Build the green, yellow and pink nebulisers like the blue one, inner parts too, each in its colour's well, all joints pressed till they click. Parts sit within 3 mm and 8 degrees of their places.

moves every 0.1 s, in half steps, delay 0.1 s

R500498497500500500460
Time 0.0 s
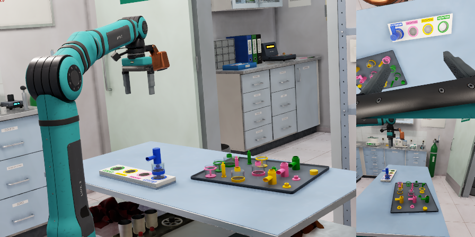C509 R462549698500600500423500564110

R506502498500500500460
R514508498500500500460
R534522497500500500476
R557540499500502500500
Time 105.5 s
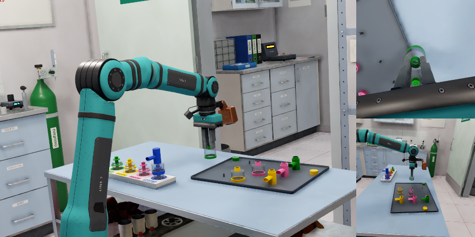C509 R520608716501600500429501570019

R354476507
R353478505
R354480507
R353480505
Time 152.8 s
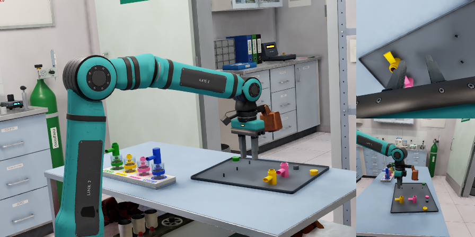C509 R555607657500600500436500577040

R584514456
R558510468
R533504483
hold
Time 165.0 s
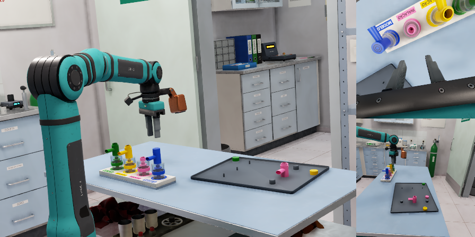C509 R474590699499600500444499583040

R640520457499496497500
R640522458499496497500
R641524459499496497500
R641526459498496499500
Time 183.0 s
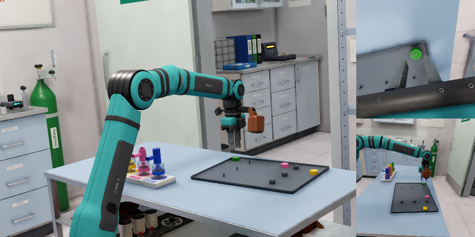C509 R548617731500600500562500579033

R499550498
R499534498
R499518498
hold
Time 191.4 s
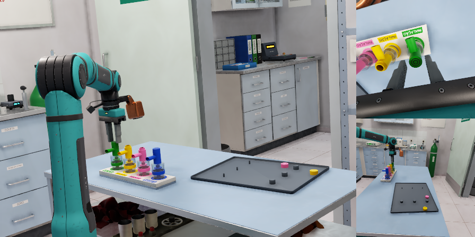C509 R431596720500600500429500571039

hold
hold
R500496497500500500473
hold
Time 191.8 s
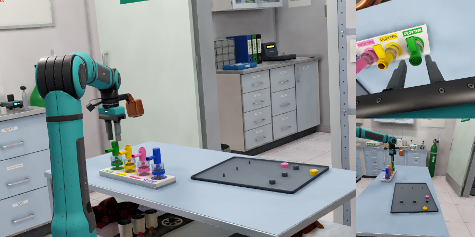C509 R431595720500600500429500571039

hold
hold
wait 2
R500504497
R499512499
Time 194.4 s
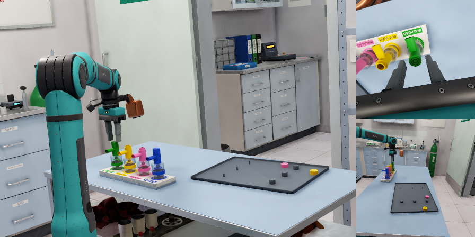C509 R431595721500600500429500571041

R500502497
R500508497
R500514497
R500516497
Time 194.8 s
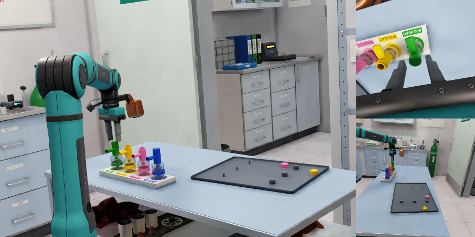C509 R431595721500600500429500571041

hold
hold
hold
R500498497500500500460
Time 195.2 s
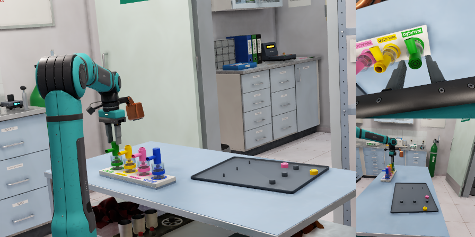C509 R431598721500600500429500571041

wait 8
R500500497
hold
hold
R501494499
R501490499
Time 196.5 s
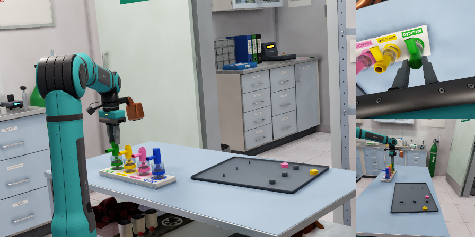C509 R431598720500600500429500571026

hold
R500490497
hold
hold
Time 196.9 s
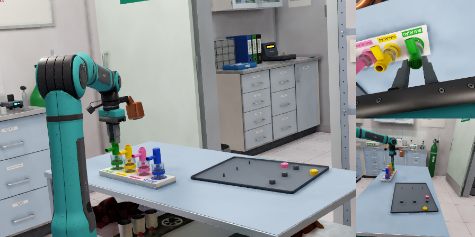C509 R431597721500600500429500571026

hold
R500502497
R500506497
R500506497
R500502497500500500514
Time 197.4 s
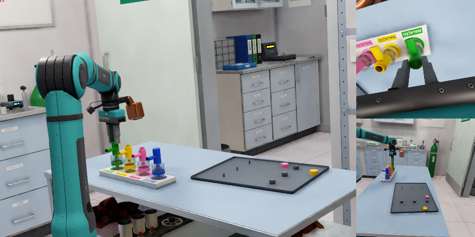C509 R431598721500600500429500571026

hold
hold
hold
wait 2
R500486497
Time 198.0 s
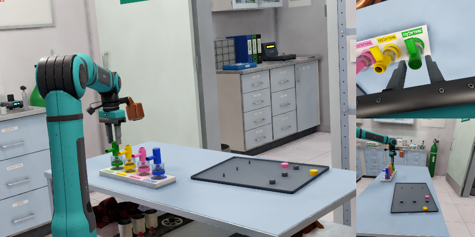C509 R431598721500600500429500571040

R506472497
R527458496500502500500
R554454492500504500500
R591462489500512500500
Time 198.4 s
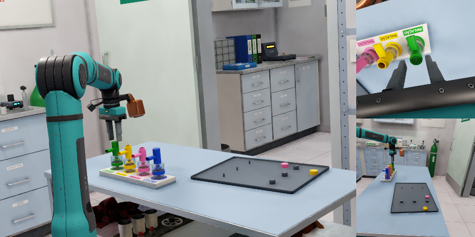C509 R433594720500600500430500571040

R619474485500520500508
R637488482500528500500
R646498479500532500500
R650504477501534498500
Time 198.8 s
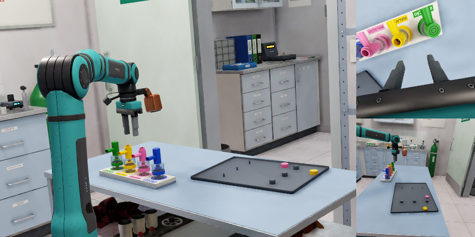C509 R451590719499600500438500578048

R651508474501536498500
R650512473499536497500
R651514469499536497500
R648516468499536497500
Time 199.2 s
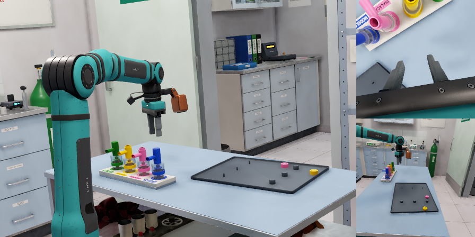C509 R475592715499600500454499589048

R648518466501536498500
R648518464500536500500
R649518462500536500500
R647516461499538497500
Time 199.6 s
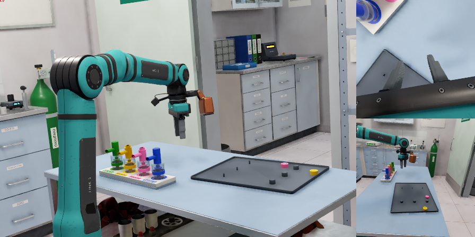C509 R498595710499600501472499596048

R646518458499538498500
R644518457498536498500
R645518454500536498500
R644518453500536498500
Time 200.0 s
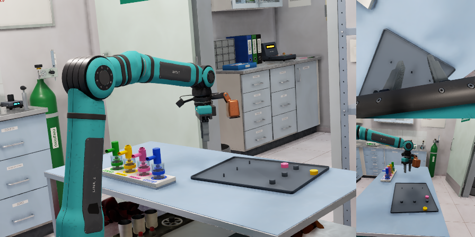C509 R521598704499600500492500600048

R643516450500538498500
R642518449500536498500
R642516448500536498500
R641518444498536500500
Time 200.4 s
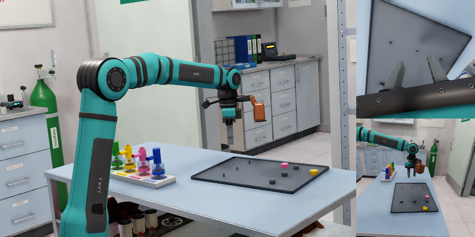C509 R544601696500600500512500599048

R639516443498536500500
R639518442500536498500
R637518439500536498500
R636516438499536498500
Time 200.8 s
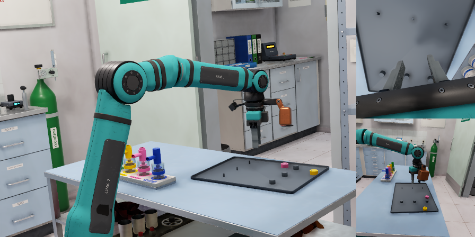C509 R566604688499600500531500595048

R635516437499536498500
R634516436499534498500
R630516434499532498500
R624516436500524500500
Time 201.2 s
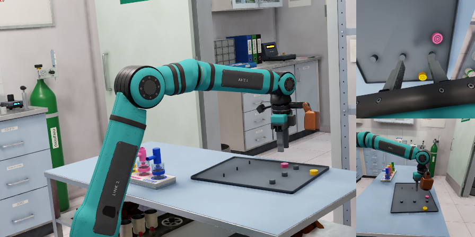C509 R588607678500600500549500587048

R613514440500516500500
R587510451
R561506466499504498500
R532502480
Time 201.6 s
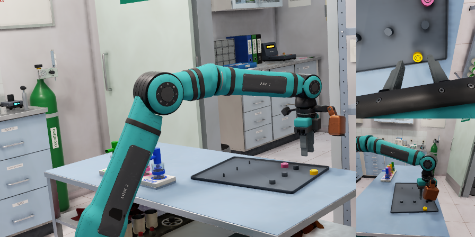C509 R605610669499600500557500582048

R515500490
hold
hold
hold
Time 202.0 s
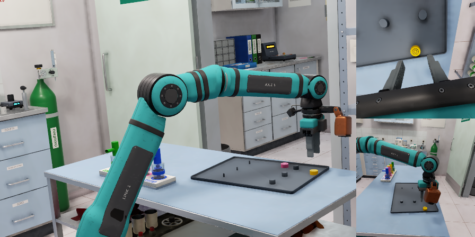C509 R608610667500600500557500582048

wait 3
R495496503
hold
hold
R496496501
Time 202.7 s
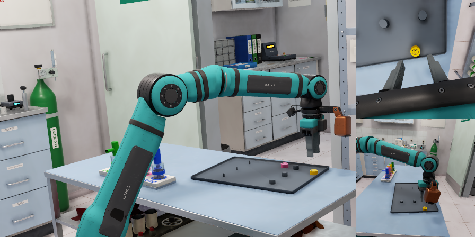C509 R608610667500600500557500582048

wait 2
R499506498
R498518497
R499540496
R499558498
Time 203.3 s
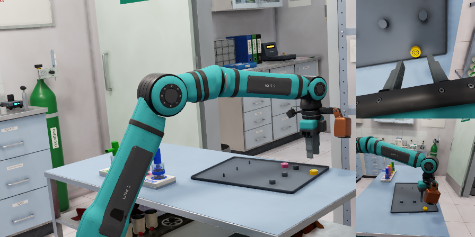C509 R608612667500600500557500582048

R499564498
R497562500
R497548500
R497536500
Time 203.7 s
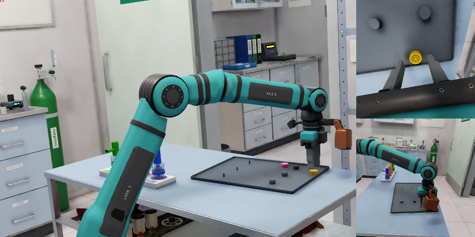C509 R608622667500600500557500582048

hold
R497508500
hold
hold
